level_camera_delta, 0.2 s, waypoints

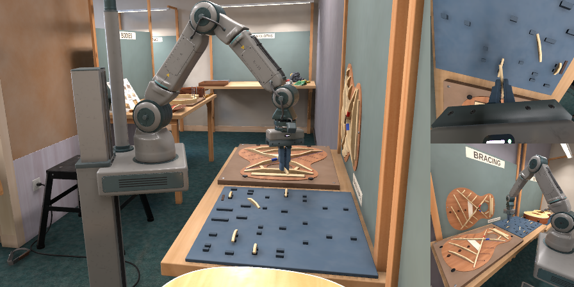R 210 379 1211, 0 100 1, -99 0 -14, 5. Base. Camera 482, -1 24 97, 100 3 0

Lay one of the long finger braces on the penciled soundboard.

R521499549501493500495
